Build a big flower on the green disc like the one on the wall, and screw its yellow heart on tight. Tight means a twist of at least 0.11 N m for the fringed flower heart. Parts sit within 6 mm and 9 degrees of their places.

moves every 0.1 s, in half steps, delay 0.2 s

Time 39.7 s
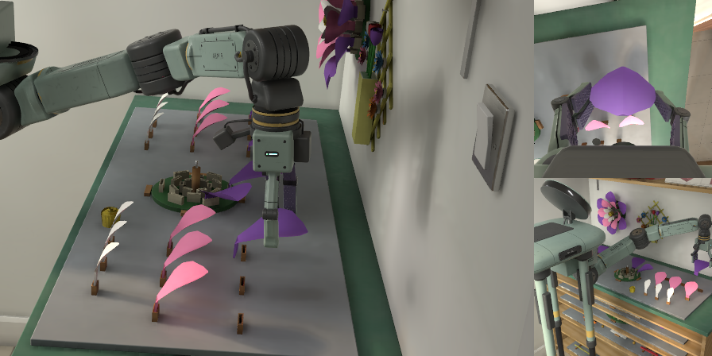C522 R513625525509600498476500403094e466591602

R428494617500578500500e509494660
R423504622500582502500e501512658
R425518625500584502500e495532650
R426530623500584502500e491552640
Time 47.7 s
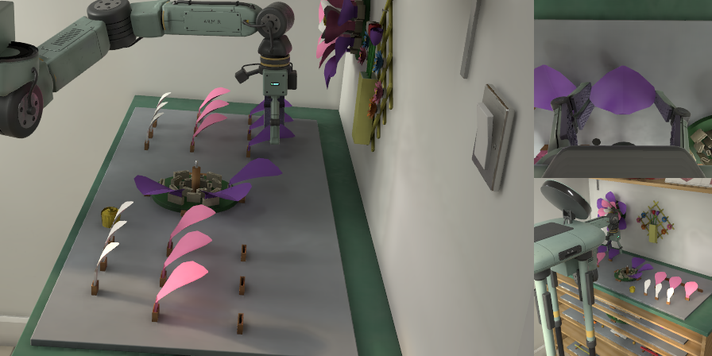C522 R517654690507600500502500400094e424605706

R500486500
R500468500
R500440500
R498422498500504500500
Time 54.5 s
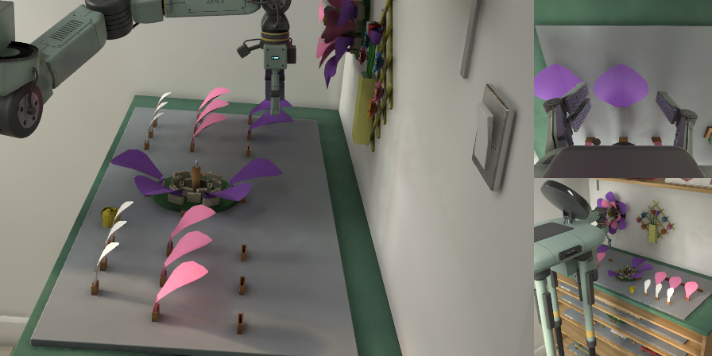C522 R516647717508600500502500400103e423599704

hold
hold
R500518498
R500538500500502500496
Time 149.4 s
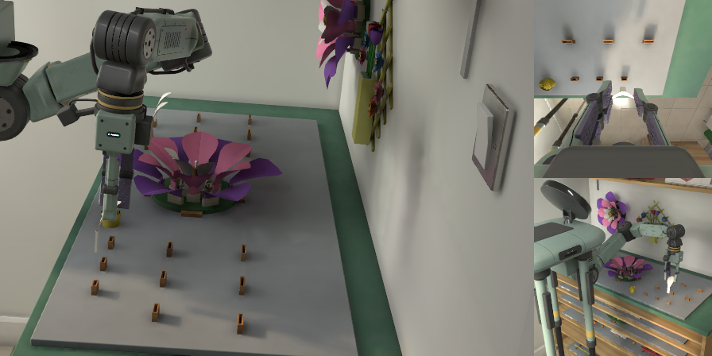C522 R456629535494600499501499400035e470591622

R540472609e492500598
R545490625500500498500e490512616
R549500633500500498500
R551502639502500498500
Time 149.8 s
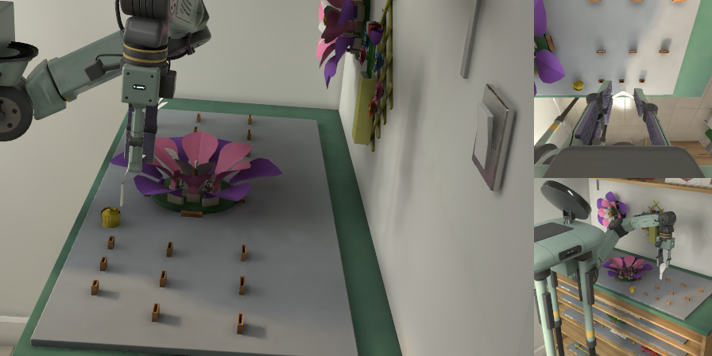C522 R463619554495600499501500400035e468588636

R549502633502500498500e466522613
R551502635502500498500e446504615
R551502637502500498500e436500609
R549502633502500498500e432498597
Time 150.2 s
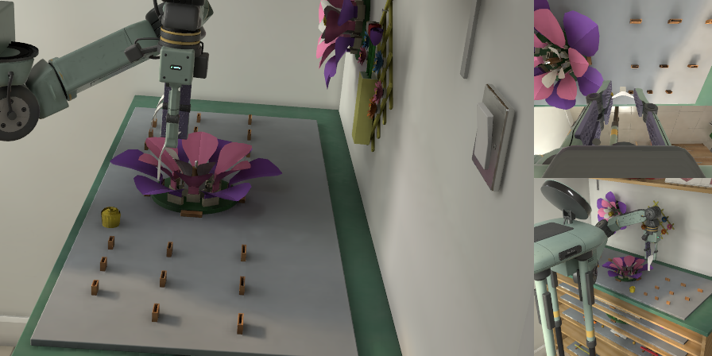C522 R475619586497600499501499400035e460593668

R549508635502500496500e420492590
R547514629e428502577
R544530617e435506565
R536544595502500498500e445508551
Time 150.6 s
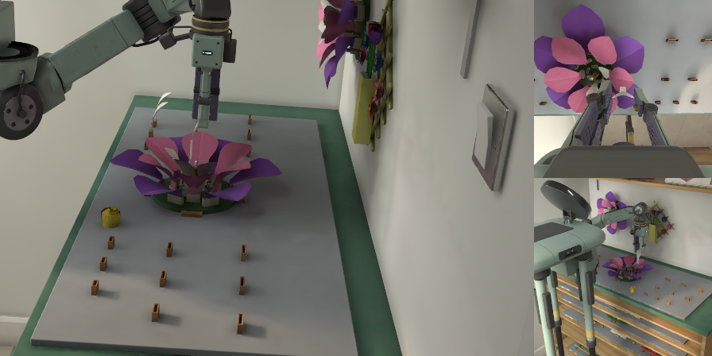C522 R485620614499600499501499400035e445593687

R523554564e463518537
R513554534e484526524
R508544514
R502526504
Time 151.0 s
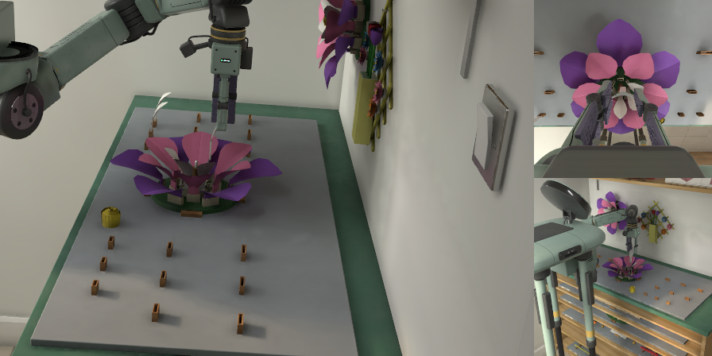C522 R490629629499600500501500400035e437596695

hold
R500504500
hold
R500500500
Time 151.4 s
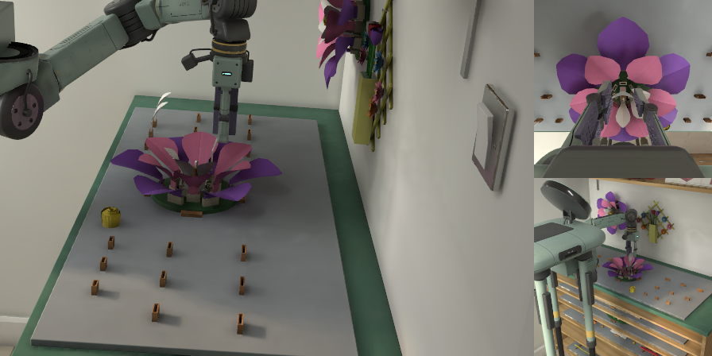C522 R491634630500600500501500400035e437599697

hold
hold
hold
R500498498
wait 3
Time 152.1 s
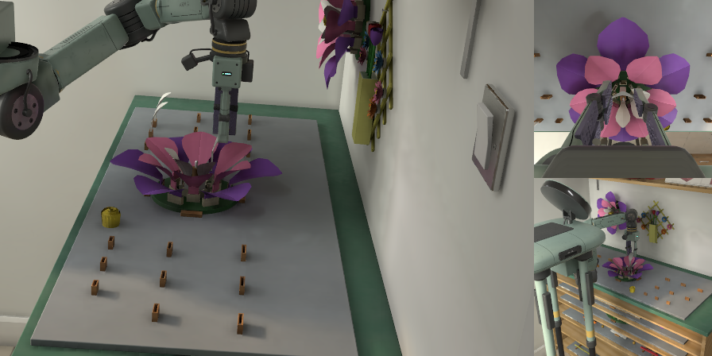C522 R491634630500600500501500400035e437599697

R498514502
R496528500498500502500
R498532500
R500528500
R500522500
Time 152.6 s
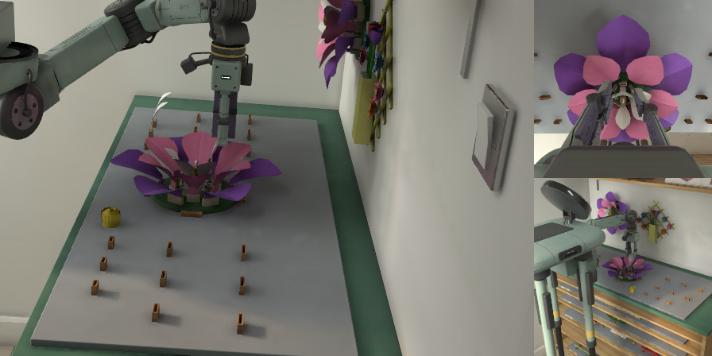C522 R491636630499600500501500400035e437601697

R500516500
R500518500
R500520500
R500518500
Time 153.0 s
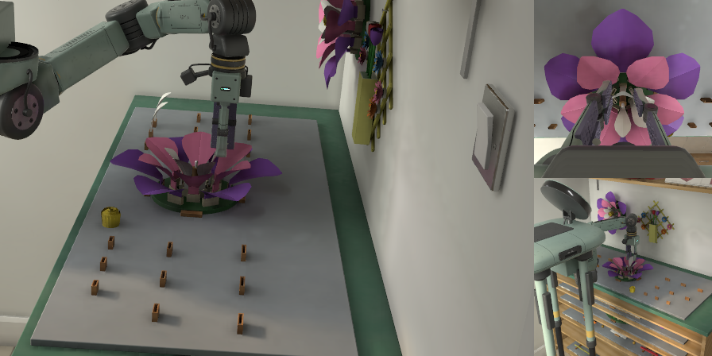C522 R491642630499600499501499400035e437604698

R500512500
hold
hold
hold
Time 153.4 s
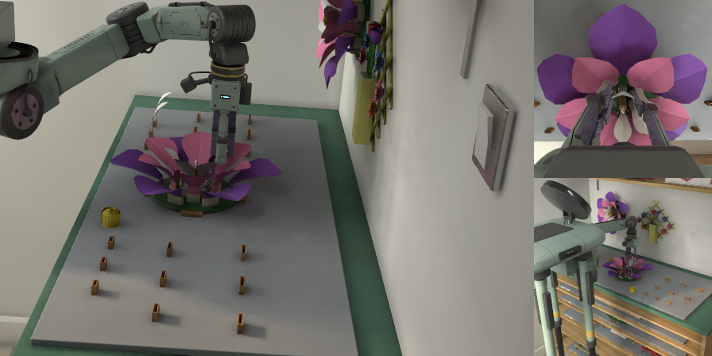C522 R491645630499600499501499400035e437606699

R500500500500500500503
hold
R500492500e498488498
R500480500
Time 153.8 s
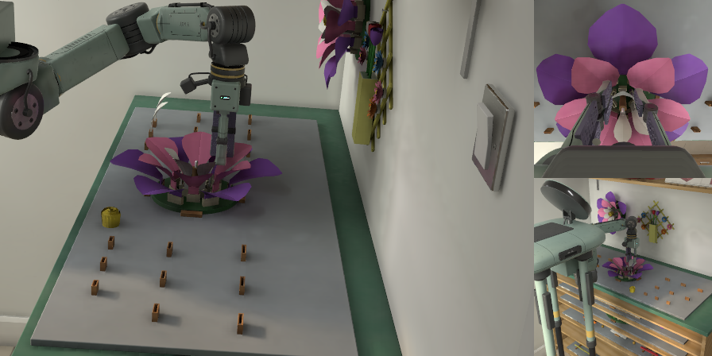C522 R491645630499600499501499400037e437606699

R496464508
R490450518
R481454540500500502510e464480515
R469472567e429470529
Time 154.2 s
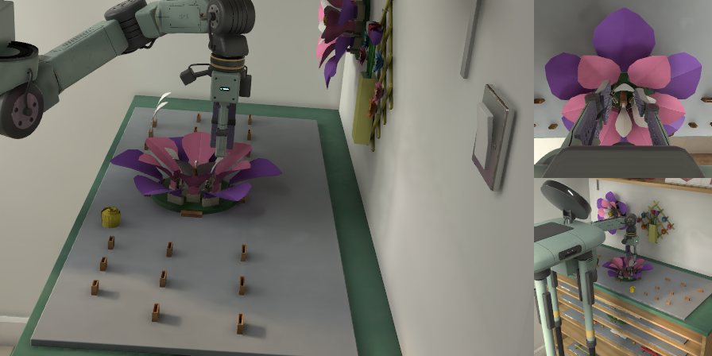C522 R490638631499600499501499400038e435602699

R456490593e405484542
R446498609e389496546
R442502619500500502500e379498540
R439502623500500504500e383504532
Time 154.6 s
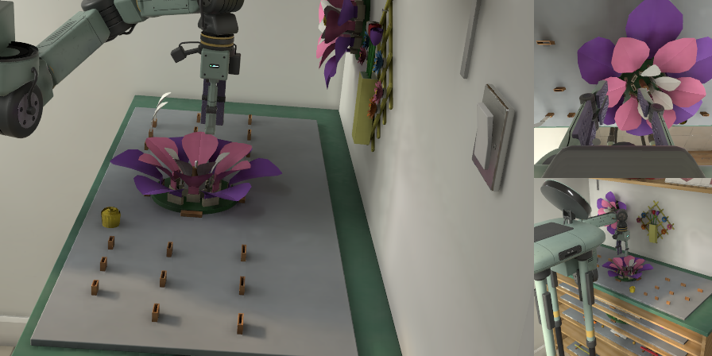C522 R481635649498600499501499400048e417599707

R439504623502500504500e382496520
R444508619e390496510
R442512619502500504500e392490500
R442518621e402504498
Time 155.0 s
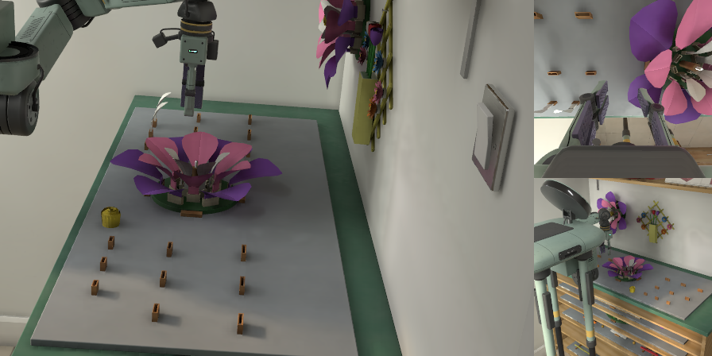C522 R470635672497600499501499400048e397599711

R444520615e418512496
R450520603e428500489
R462514577502500502500e450490487
R475508552e474496493
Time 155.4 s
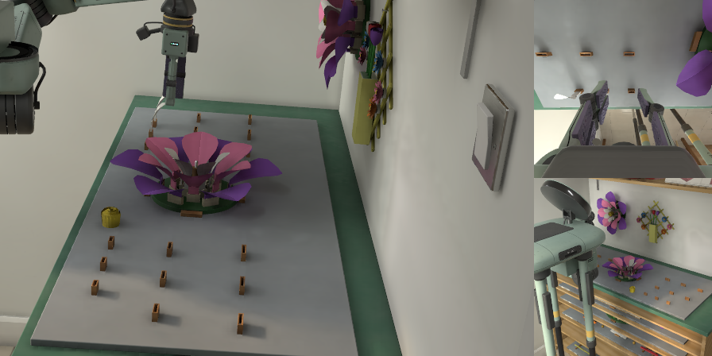C522 R458639697495600499501499400048e376600711

R487506530
hold
hold
hold
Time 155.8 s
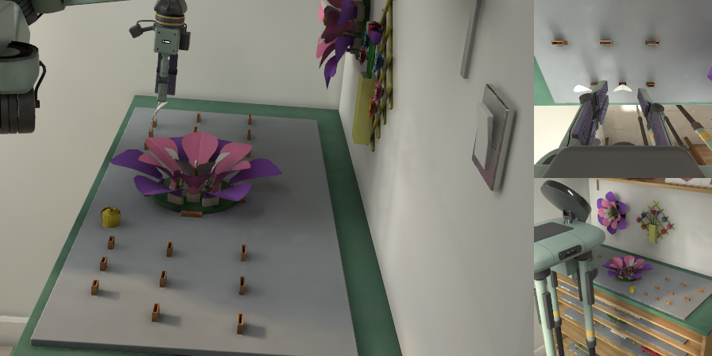C522 R453641707495600499501499400048e368600710

R498516498
R496534498502498502500
R496536498
R500526498500500500486
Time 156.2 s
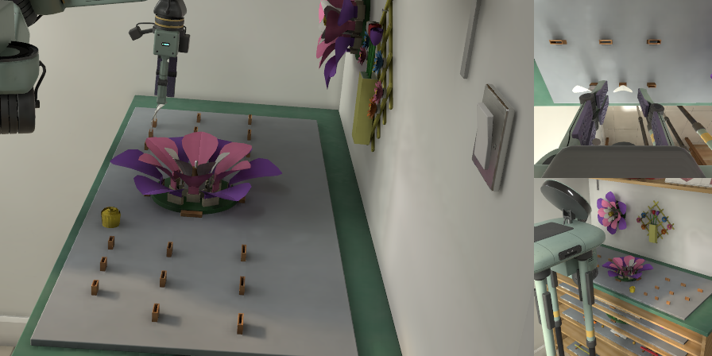C522 R453643706494600500501500400048e368600710

R500512500500500500500
R500502500
R500496500
hold
